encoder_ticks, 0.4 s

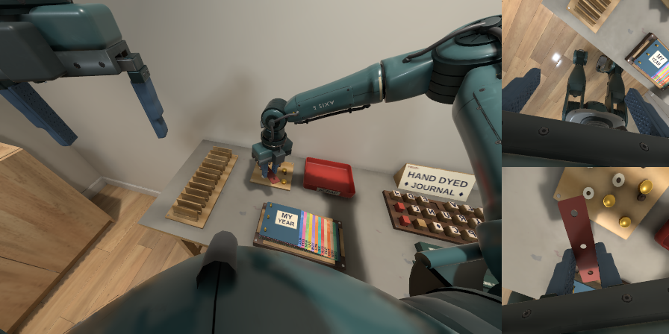R joints 109 26 -127 97 -75 61 43, 469 -125 113, 1 -1 -100, 32 -95 1, 27. L joints 139 42 -100 114 -48 97 -109, 321 145 399, 0 0 -100, 0 -100 0, 110. Torso joints 400. Base. Head -8 47. Camera 108 -11 528, 68 -10 -73, -14 -99 0
3294,2340,608,3153,1200,2747,2538,27,3630,2523,909,3342,1507,3151,812,110,400,0,0,2048,1956,2578

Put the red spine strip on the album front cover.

3349,2303,614,3350,1163,2708,3109,18,3631,2523,910,3340,1508,3152,811,110,399,0,0,2048,1956,2578
